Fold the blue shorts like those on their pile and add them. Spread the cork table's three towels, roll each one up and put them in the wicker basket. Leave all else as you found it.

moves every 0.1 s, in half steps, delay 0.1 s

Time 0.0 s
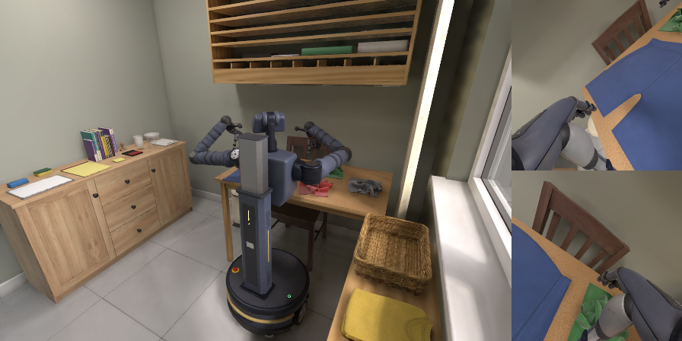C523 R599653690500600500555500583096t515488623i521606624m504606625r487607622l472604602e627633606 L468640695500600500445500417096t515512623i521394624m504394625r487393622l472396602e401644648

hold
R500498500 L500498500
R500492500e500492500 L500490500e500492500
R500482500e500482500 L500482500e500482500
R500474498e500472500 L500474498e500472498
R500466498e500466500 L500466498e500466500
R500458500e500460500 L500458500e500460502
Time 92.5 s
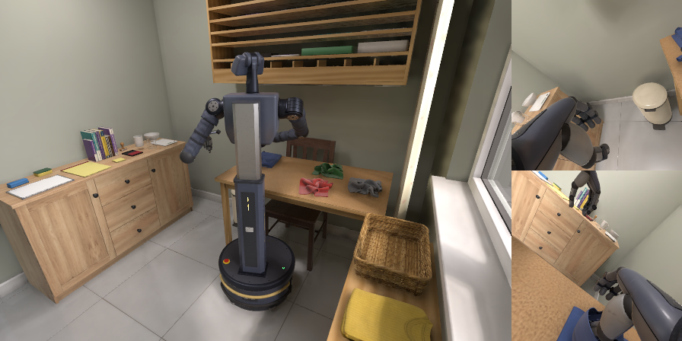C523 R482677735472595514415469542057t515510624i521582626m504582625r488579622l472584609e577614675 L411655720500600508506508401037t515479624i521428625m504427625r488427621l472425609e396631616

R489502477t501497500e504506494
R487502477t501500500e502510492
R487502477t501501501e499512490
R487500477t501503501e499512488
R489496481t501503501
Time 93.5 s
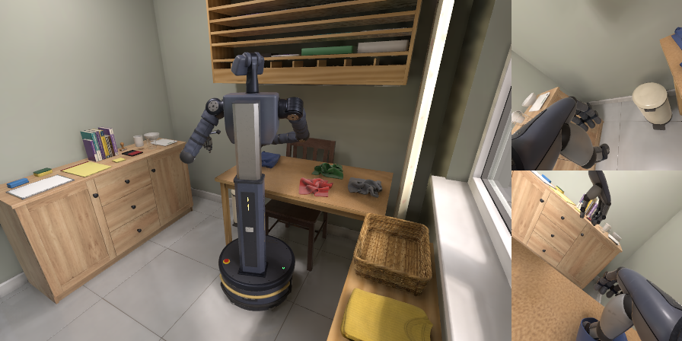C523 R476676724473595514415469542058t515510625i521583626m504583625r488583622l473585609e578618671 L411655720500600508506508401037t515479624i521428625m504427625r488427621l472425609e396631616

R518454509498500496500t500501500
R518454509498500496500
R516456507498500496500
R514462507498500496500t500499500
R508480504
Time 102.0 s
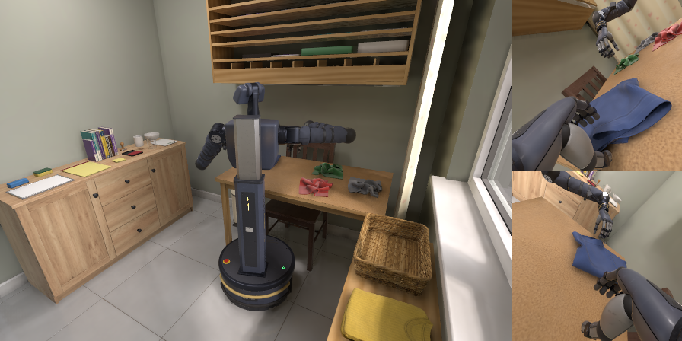C523 R568655696500600500419500559057t515510625i521583626m504583625r488583622l473585609e635607620 L479679740549587501413549498057t515489624i521417625m504417625r488416621l473414609e404665672

L506516500
L506516500
L510510499
L512502501
L514498501
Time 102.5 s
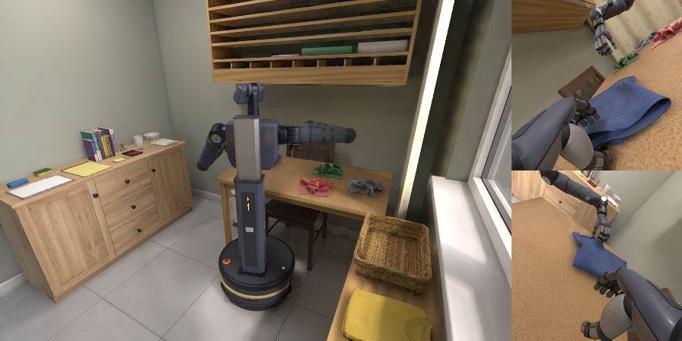C523 R568655696500600500419500559057t515510625i521583626m504583625r488583622l473585609e635607620 L482683740550587501413550498057t515489624i521417625m504417625r488416621l473414609e406667672

L514500501
L514500499
L512498499
L514498499
L514500499
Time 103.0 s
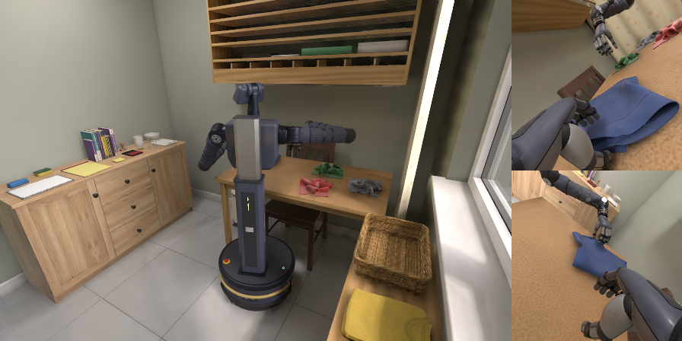C523 R568655696500600500419500559057t515510625i521583626m504583625r488583622l473585609e635607620 L486683740549587501413549498057t515489624i521417625m504417625r488416621l473414609e408667673

L514498501
L516496501
L516496499
L514496499
L510498499
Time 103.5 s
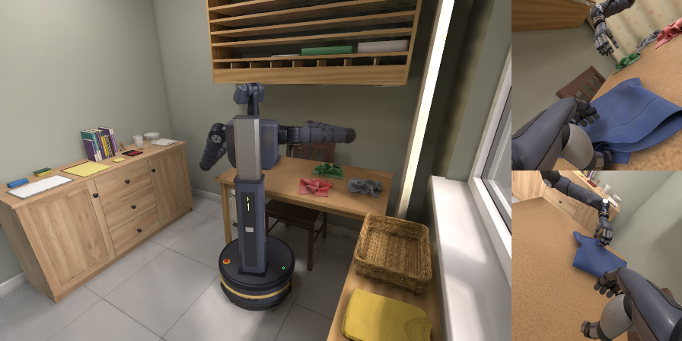C523 R568655696500600500419500559057t515510625i521583626m504583625r488583622l473585609e635607620 L490682740549587501413549498058t515490624i521417625m504417625r488416621l473414609e410667674

L504500500
Lt500499500
hold
hold
Lt500498500
hold
L500502500
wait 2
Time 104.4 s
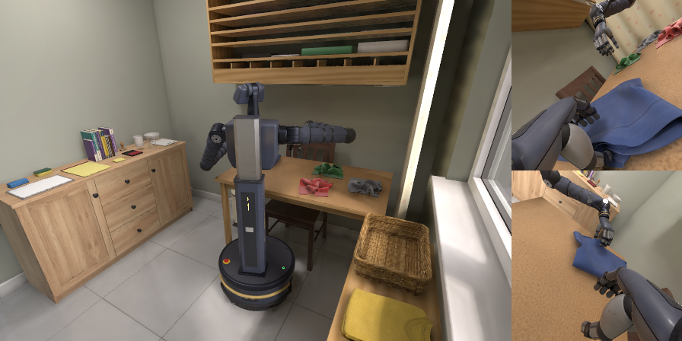C523 R568655696500600500419500559057t515510625i521583626m504583625r488583622l473585609e635607620 L491682740549587501413549498058t515490624i521417625m504417625r488416621l473414609e411668674

hold
L502500500500500506500t500497500i500502500m500502500r500502500l500501500
L506500500501500512500t500494500i500506500m500505500r500505500l500504500
L506498502501500516500l500504500
L506500500501500516500t500495500i500505500m500505500r500505500l500504500
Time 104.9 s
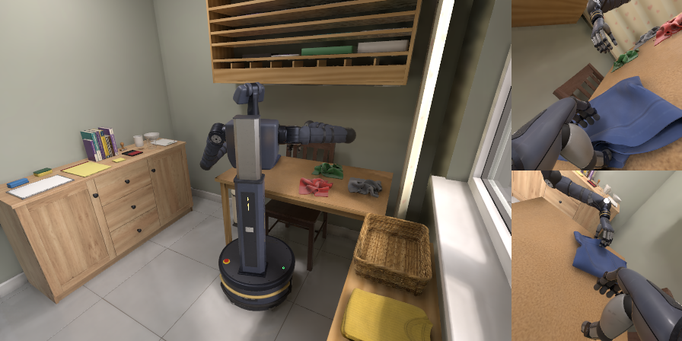C523 R568655696500600500419500559057t515510625i521583626m504583625r488583622l473585609e635607620 L491682740544590501410544498051t515487624i521421625m504421625r488420621l473417609e411667675

L504500500499500516500t500496500i500505500m500505500r500505500l500504500
L504504500499500516500t500496500m500505500r500505500l500504500
L504504502501500516500t500496500i500504500m500505500r500504500l500504500
L506504500501500514500t500496500i500504500m500505500r500504500l500504500
Lt500495500i500504500m500505500r500504500l500504500
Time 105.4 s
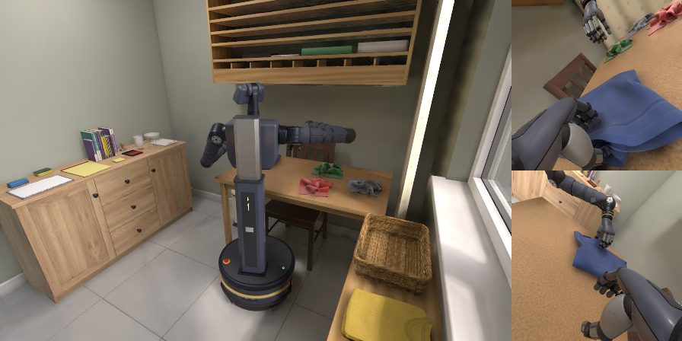C523 R568655696500600500419500559057t515510625i521583626m504583625r488583622l473585609e635607620 L492683740530595501405530498040t515483624i521427625m504428625r488427621l472423609e411664680

L500500500500500498500t500495500i500504500m500505500r500504500l500504500
L498500500500500494500t500495500i500504500m500505500r500504500l500504500
L498502498500500494500t500495500i500504500m500505500r500504500l500505500
L498502498500500494500t500495500i500504500m500505500r500504500l500505500
L498500500500500494500t500494500i500504500m500505500r499504500l500505500
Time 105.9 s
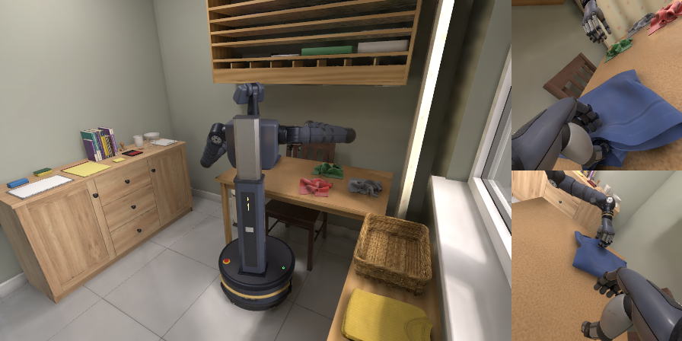C523 R568655696500600500419500559057t515510625i521583626m504583625r488583622l473585609e635607620 L492684740532595501405532498027t515477625i521434625m504436625r488433621l472430609e411664680

L496500500500500492500t500494500i500504500m500505500r499504500l500505500
L494502500500500492500t500494500i500504500m500505500r500504500l500506500
L494502500500500494500t500494500i500504501m500505500r500504500l500506500
L494502500502500494500t500493499i500504500m500506499r500504500l500506500
L494502500502500494500t500493500i500505500m500506500r500504500l500506500
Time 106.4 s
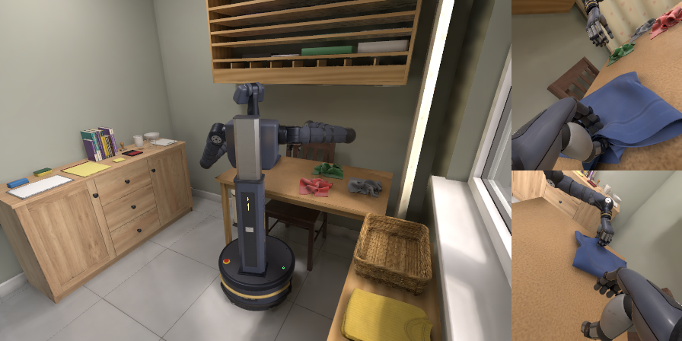C523 R568655696500600500419500559057t515510625i521583626m504583625r488583622l473585609e635607620 L491684740538593501407538498014t515470625i521440626m504443626r487439621l472439609e410665678

L494502498500500494500t500493499i500507499m500506499r500504500l500506500
Lt500493499m500507499r500504500l500506500
Lt500496499i500507500m500508499r500504500l501506500
Lm501503498r500505500l501505500
Li500508498m501502498r500505500
